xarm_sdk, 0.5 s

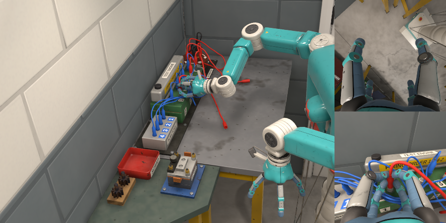R 613 -350 950, 87 -45 -21, -46 -55 -70, 14, tips 0 -11 122, 12 0 122, 0 16 123, -15 0 122. L 329 346 984, -1 -1 -100, -1 -100 1, 126, tips 0 73 123, 73 0 123, 0 -73 123, -73 0 123. Base. Camera 528 1243 1881, 8 -83 -55, -100 -4 -9
right.set_servo_cartesian([612.8, -350.1, 950.1, -106.5, -43.3, -106.1])
right.set_gripper_position(95)
right.move_thumb(0.0, -11.3, 121.8)
right.move_index(11.7, 0.0, 121.9)
right.move_middle(0.0, 16.2, 122.6)
right.move_ring(-15.5, 0.0, 122.4)
left.set_servo_cartesian([328.5, 345.7, 984.3, 179.7, 0.3, -0.4])
left.set_gripper_position(850)
left.move_thumb(0.0, 72.7, 123.1)
left.move_index(72.8, 0.0, 123.1)
left.move_middle(0.0, -72.8, 123.1)
left.move_ring(-72.8, 0.0, 123.1)
base.move(0.0, 0.0, 0.0)

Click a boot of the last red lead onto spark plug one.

right.set_servo_cartesian([593.2, -340.0, 963.5, -107.1, -42.7, -105.7])
right.set_gripper_position(276)
right.move_thumb(0.0, -26.6, 123.5)
right.move_index(26.9, 0.0, 123.1)
right.move_middle(0.0, 27.3, 123.2)
right.move_ring(-27.7, 0.0, 123.0)
left.set_servo_cartesian([327.8, 345.9, 984.0, 179.7, 0.3, -0.4])
